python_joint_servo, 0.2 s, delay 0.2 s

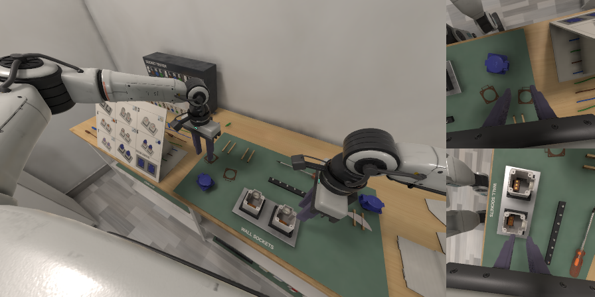R joints 89 43 -96 122 -94 84 0, 367 -147 107, 0 1 -100, 98 -19 0, 28. L joints 96 41 -107 94 -86 77 -145, 489 214 93, -1 0 -100, 28 96 0, 47. Torso joints 378. Base. Camera 145 24 546, 64 21 -74, 31 -95 0
right.servo_j([1.551, 0.748, -1.676, 2.123, -1.646, 1.471, -0.006])
right.gripper.move(0.028)
left.servo_j([1.676, 0.718, -1.876, 1.645, -1.505, 1.337, -2.522])
left.gripper.move(0.047)
torso.move(0.378)
base.move(0.000, 0.000, 0.000)

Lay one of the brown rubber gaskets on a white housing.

right.servo_j([1.533, 0.965, -1.672, 1.970, -1.641, 1.454, -0.412])
right.gripper.move(0.068)
left.servo_j([1.572, 0.589, -1.868, 1.379, -1.512, 1.279, -2.787])
left.gripper.move(0.000)
